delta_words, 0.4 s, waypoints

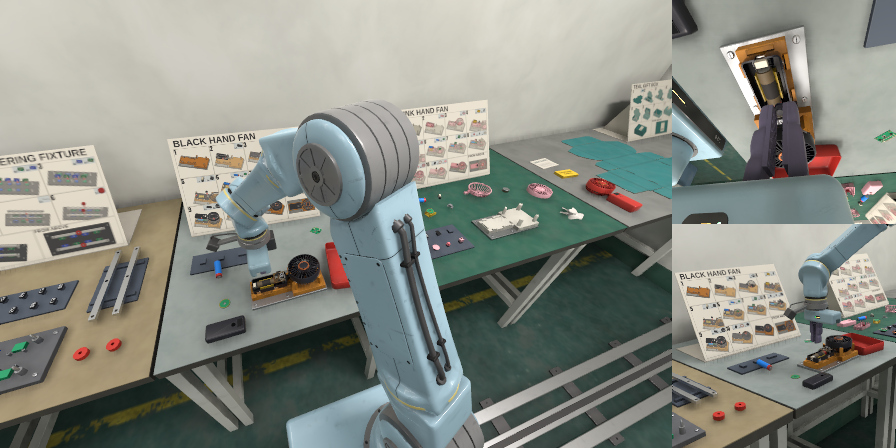R -182 499 415, 0 100 0, -32 0 95, 7. Base. Camera 584, 0 66 75, 100 0 0

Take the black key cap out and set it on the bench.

R left 73 down 38 away 5 tipaway 0 close 2 B500500500
